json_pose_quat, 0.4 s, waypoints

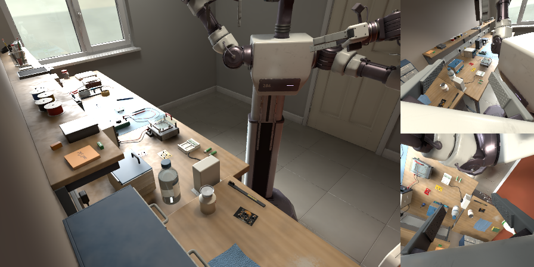R 184 -250 631, -1 4 -100, 2 100 4, 104. L 321 62 574, -13 -96 -25, -89 22 -40, 104. Camera 1197 -234 775, -84 -11 -54, -10 99 -5
{"right": {"position": [0.184, -0.250, 0.631], "rotation": [0.006, -0.012, -1.000, -0.019], "gripper": 0.104}, "left": {"position": [0.321, 0.062, 0.574], "rotation": [0.367, 0.385, -0.689, 0.492], "gripper": 0.104}}

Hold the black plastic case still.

{"right": {"position": [0.227, -0.269, 0.629], "rotation": [0.069, -0.130, -0.973, -0.178]}, "left": {"position": [0.322, 0.060, 0.573]}}
